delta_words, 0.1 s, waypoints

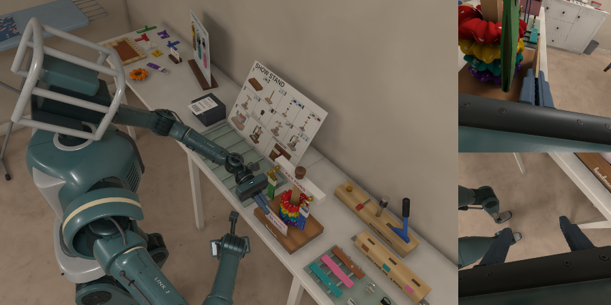R -10 1059 605, -6 86 51, 99 0 13, 78. L 126 1080 754, 55 28 -79, -82 1 -57, 3. Base. Camera 1932, 0 72 69, 100 1 0

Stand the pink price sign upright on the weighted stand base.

R right 0 tipaway 0 open 1 L right 1 down 6 tipaway 2 tipleft 2 close 3 B500500500
